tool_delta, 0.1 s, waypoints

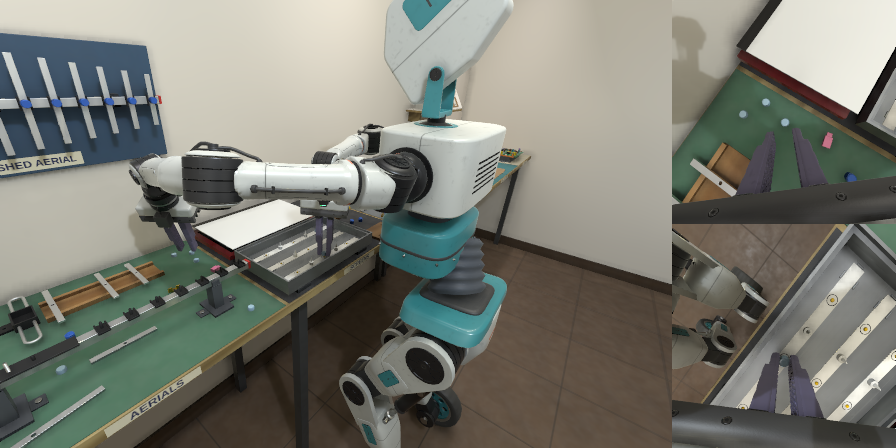R -21 462 801, 0 100 0, -99 0 17, 14. L -401 434 759, -1 93 38, 100 1 1, 26. Base. Camera 1306, 1 42 91, 100 -3 0

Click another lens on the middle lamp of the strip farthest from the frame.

R498500508500500500486 L501500501 B500500500
